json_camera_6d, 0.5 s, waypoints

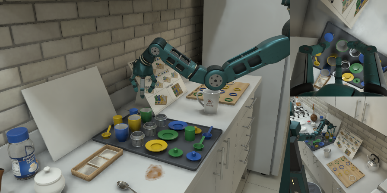R -10 -24 1206, -1 86 51, 85 28 -45, 54, tips 0 -35 153, 30 17 153, -31 18 153. Base. Camera 539, -5 -94 -34
{"arm": {"position": [-0.010, -0.024, 1.206], "rotation": [0.531, -0.429, 0.731, 0.847, 0.283, -0.449], "gripper": 0.054, "thumb": [0.000, -0.035, 0.153], "index": [0.030, 0.017, 0.153], "middle": [-0.031, 0.018, 0.153]}, "base": [0.000, 0.000, 0.000]}

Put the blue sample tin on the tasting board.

{"arm": {"position": [-0.008, -0.025, 1.203], "rotation": [0.531, -0.428, 0.731, 0.847, 0.286, -0.448], "gripper": 0.054, "thumb": [0.000, -0.035, 0.153], "index": [0.030, 0.018, 0.153], "middle": [-0.031, 0.018, 0.153]}, "base": [0.012, 0.000, -0.025]}
